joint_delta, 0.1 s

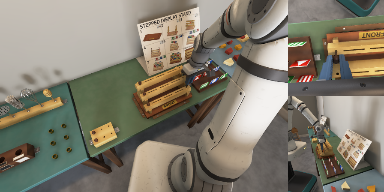R joints -2 17 122 0 41 -36, 483 15 119, 0 0 -100, -61 79 0, 14. Torso joints 435. Camera -7 163 673, 54 10 -83, 18 -98 0

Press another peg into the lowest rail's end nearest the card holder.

R500503503500495500486
